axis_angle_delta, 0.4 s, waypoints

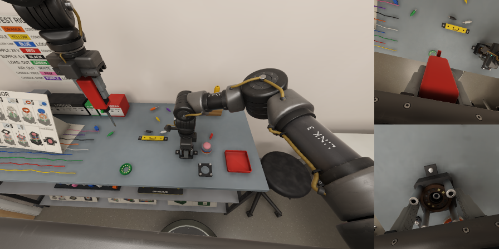R 492 37 904, 0 0 -100, 100 4 0, 70. L 460 311 1246, -1 0 -100, 4 -100 0, 42. Base. Camera 128 6 1518, 64 5 -76, 7 -100 0

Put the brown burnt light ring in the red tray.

right position: -0.1 -0.1 0.0; rotation: 0.71 -0.70 -0.08 0.1; gripper: 6.5
left position: 0.0 0.0 0.1; gripper: 3.2
base: 0.0 0.0 0.0
